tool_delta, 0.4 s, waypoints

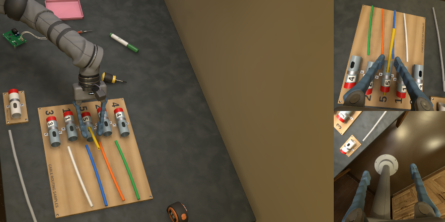R -415 1008 656, 0 100 0, -20 0 -98, 124. L -7 1184 766, 15 85 -51, -96 0 -29, 30. Camera 2071, 16 79 59, 98 -20 0

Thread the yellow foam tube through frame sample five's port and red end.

L512500436500500500501
